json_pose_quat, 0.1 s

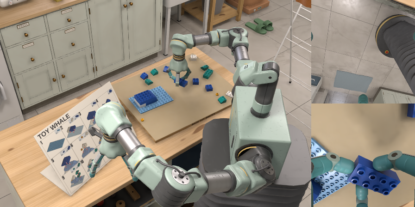R 330 -524 965, -2 1 -100, -86 51 2, 31, tips 0 -21 130, 22 10 132, -22 11 132. L 507 219 1199, 0 0 -100, 0 -100 0, 142, tips 0 82 147, 71 -41 147, -71 -41 147. Base. Camera 300 1015 2253, 7 -73 -68, -99 -10 1
{"right": {"position": [0.330, -0.524, 0.965], "rotation": [0.008, 0.495, -0.869, -0.010], "gripper": 0.031, "thumb": [0.000, -0.021, 0.130], "index": [0.022, 0.010, 0.132], "middle": [-0.022, 0.011, 0.132]}, "left": {"position": [0.507, 0.219, 1.199], "rotation": [0.001, -1.000, 0.000, 0.001], "gripper": 0.142, "thumb": [0.000, 0.082, 0.147], "index": [0.071, -0.041, 0.147], "middle": [-0.071, -0.041, 0.147]}, "base": [0.000, 0.000, 0.000]}

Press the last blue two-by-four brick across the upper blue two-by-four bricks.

{"right": {"position": [0.396, -0.489, 0.969], "rotation": [0.006, 0.409, -0.912, -0.015], "gripper": 0.016, "thumb": [0.000, -0.020, 0.130], "index": [0.012, 0.008, 0.127], "middle": [-0.012, 0.008, 0.128]}, "left": {"position": [0.508, 0.219, 1.199], "rotation": [0.000, -1.000, 0.000, 0.001]}}
